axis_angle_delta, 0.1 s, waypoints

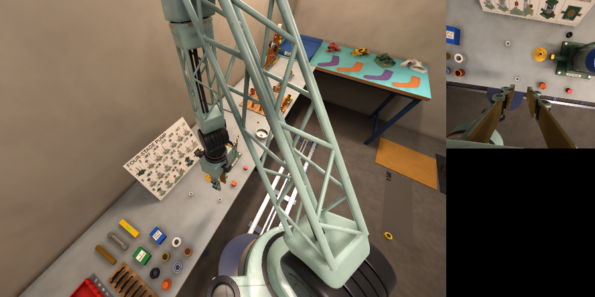R 381 208 996, -8 -6 -100, 81 -58 -3, 37. Base. Head -2 55. Camera 52 207 1761, 58 -2 -82, -4 -100 0

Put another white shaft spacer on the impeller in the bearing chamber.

position: -2.0 0.1 -9.0; rotation: 0.37 0.92 -0.10 0.5
base: 0.0 0.0 0.0
head: 0.6 0.0
